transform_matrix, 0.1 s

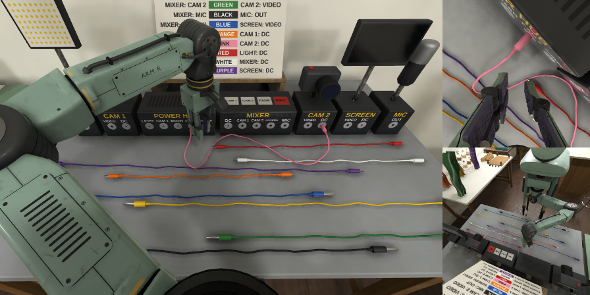R 710 55 910, 4 4 -100, 71 -71 0, 24. Base. Head 0 46. Camera 237 0 1322, 70 0 -72, 0 -100 0
matrix: 0.705 0.708 0.040 0.710 0.707 -0.706 0.039 0.055 0.056 0.001 -0.998 0.910; gripper: 0.024
base: 0.000 0.000 0.000
head: -0.001 0.801

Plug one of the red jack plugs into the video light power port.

matrix: 0.587 0.809 0.035 0.709 0.808 -0.588 0.037 0.048 0.050 0.006 -0.999 0.910
head: -0.002 0.799
